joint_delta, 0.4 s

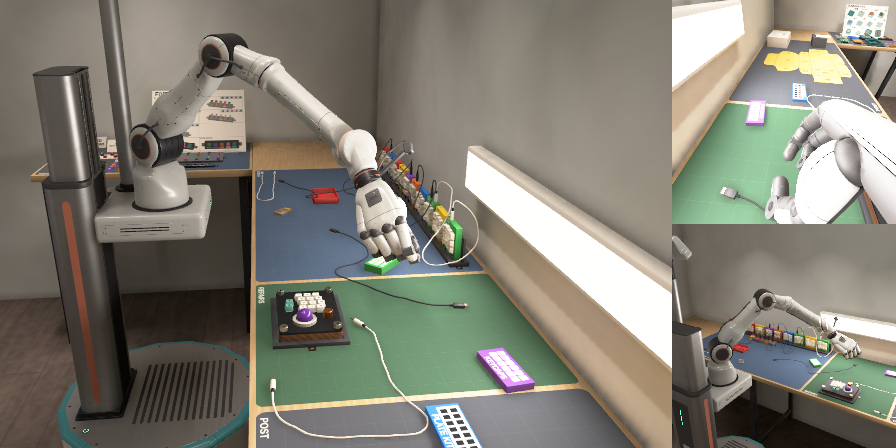R joints 35 39 84 129 -31 -48, 684 -520 126, 50 -10 -86, -21 -98 -1, 13, tips 24 42 155, 24 91 157, 9 62 106, -14 57 94, -30 56 85. Torso joints 498. Base. Camera 350 -1707 659, 12 93 -35, 99 -13 1

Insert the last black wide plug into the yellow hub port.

R476615400464490562499i500499500m500500500r500500500l500500500
